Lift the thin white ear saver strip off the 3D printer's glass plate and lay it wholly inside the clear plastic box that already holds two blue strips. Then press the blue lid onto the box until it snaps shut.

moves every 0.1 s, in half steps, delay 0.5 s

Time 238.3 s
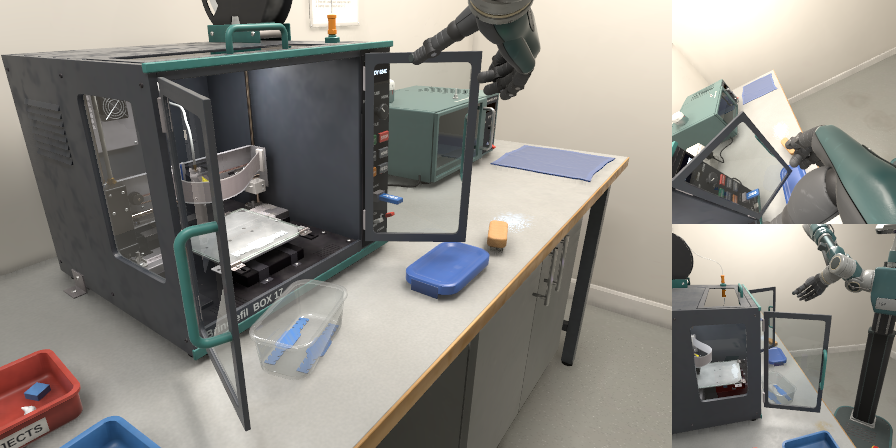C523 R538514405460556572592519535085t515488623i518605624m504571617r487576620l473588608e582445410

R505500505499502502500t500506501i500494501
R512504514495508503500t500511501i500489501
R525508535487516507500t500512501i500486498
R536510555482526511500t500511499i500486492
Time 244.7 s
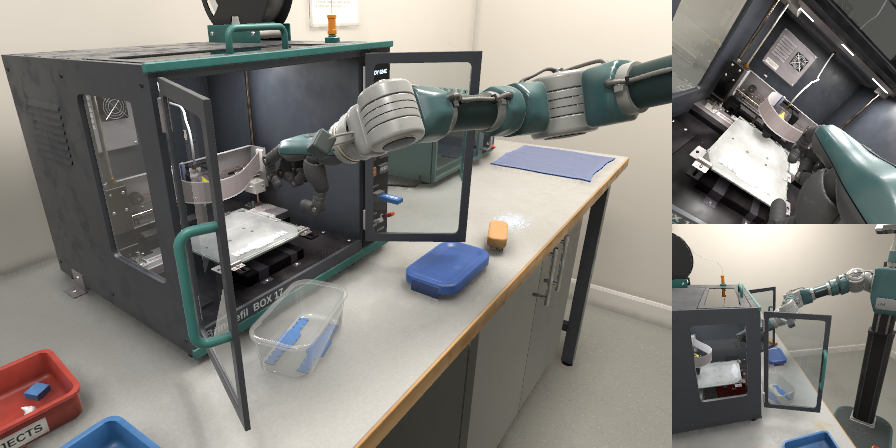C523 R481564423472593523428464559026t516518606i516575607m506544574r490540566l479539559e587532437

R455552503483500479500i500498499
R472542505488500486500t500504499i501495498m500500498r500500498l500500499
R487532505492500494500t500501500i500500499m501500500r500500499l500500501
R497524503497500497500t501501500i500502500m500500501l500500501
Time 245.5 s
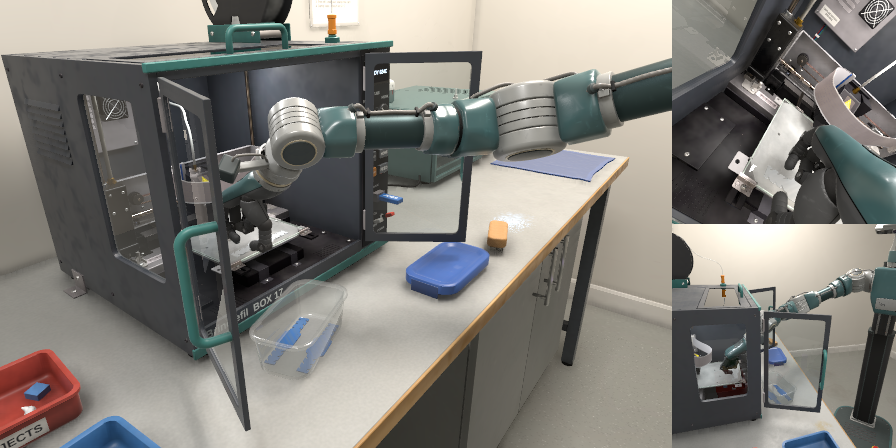C523 R462584421499600501422499563014t517525606i518565607m506544573r490540566l479539559e567534418

hold
R504512499
Ri499502502
Rt500499502
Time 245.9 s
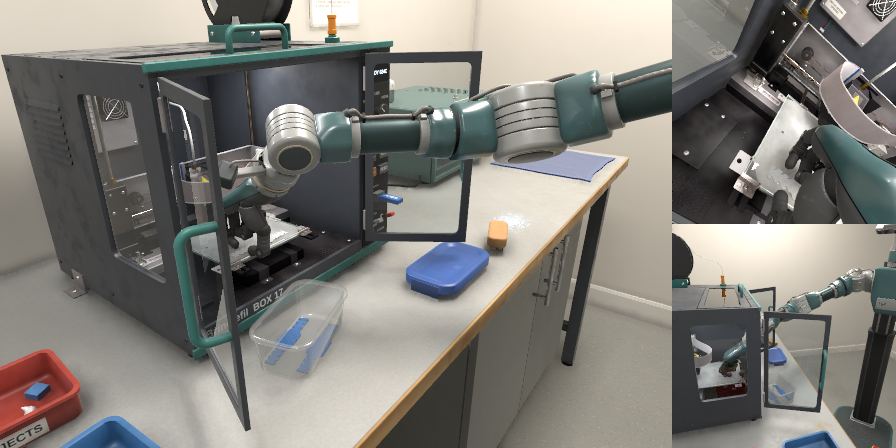C523 R462586422500600500422500563015t517526606i518567606m506544574r490540566l479539560e565535416

Ri499503503
R504510499t501499502
R504506499i499504503
Rt501505501i500496502
R506506499t501505500i501496501
Ri501495500
Ri500495500
Rt500502500i500496500
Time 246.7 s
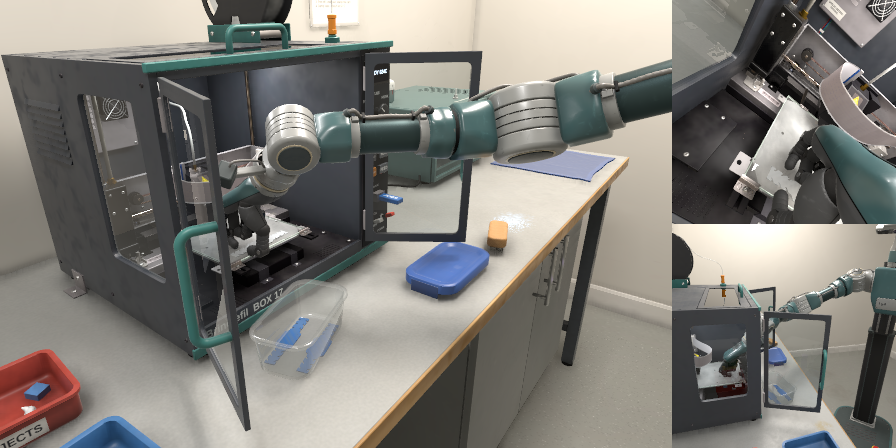C523 R462586422499600500422500563014t517526606i517567607m506544574r490540566l479539560e565535416

Ri500496501
Rt500503500i500496501
Rt500499500i500499500
Rt500502498i500498498m500500498r500500498l500500498
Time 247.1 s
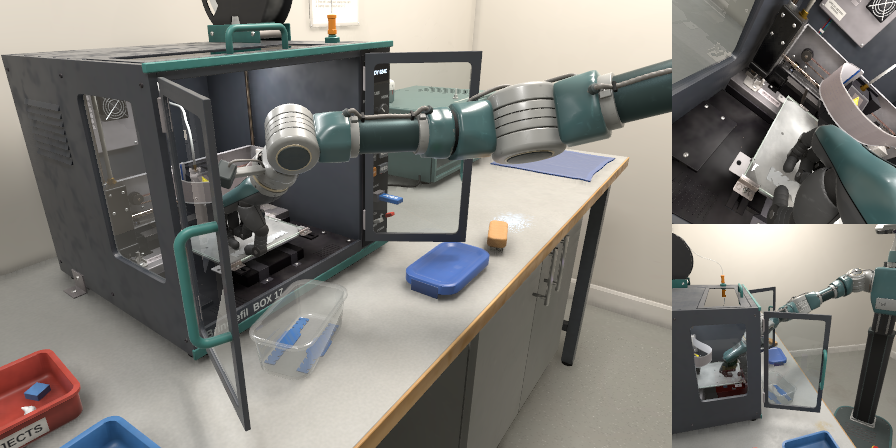C523 R462586422499600500422500563007t518531606i518562607m506544574r490540566l479539560e565535416

Rt500503498m500500497r500500497
R505502497t500504499i500497499m500500497l501500497
R504494499m500500497r500500497
R504486499m500500497r500500497l501500497
R504478499
R505476497i501496498m500500497r500500497l500500498
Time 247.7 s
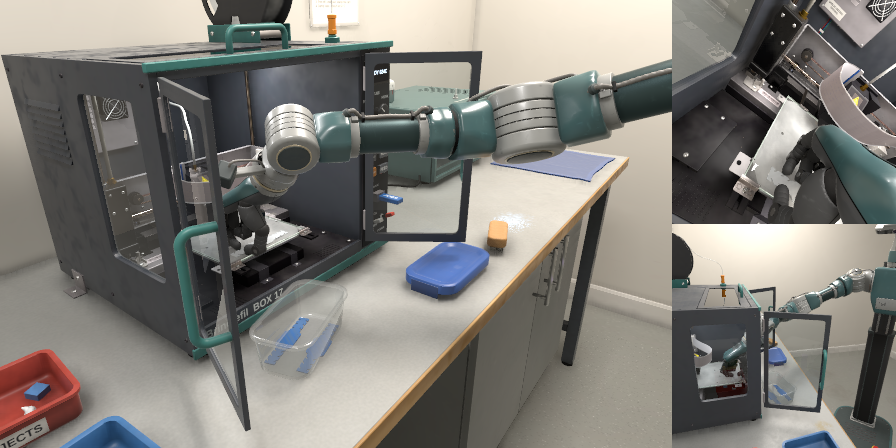C523 R462586422499600500422500563004t518532606i518559607m506544574r490540566l479539560e565535416

R509480494
R513480487500500502500m500500497l500501498
R522476478499500506500m500501498r499501498
R533472465499498513500
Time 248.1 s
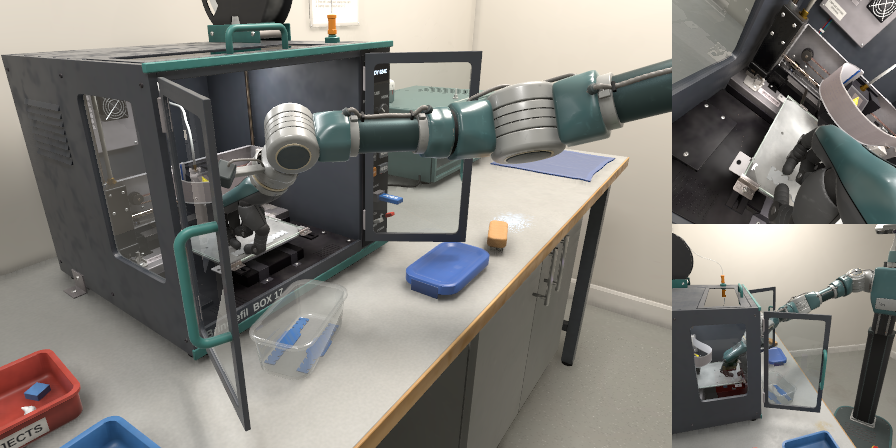C523 R462585422500600500422500563004t518533606i518560608m506544569r490540562l479539556e565535416

R546470452498498519500
R553472438496496526500e555512548
R555478431490494527500m500500499r500502499l500501499e556510546
R550486432485490524500e551510539
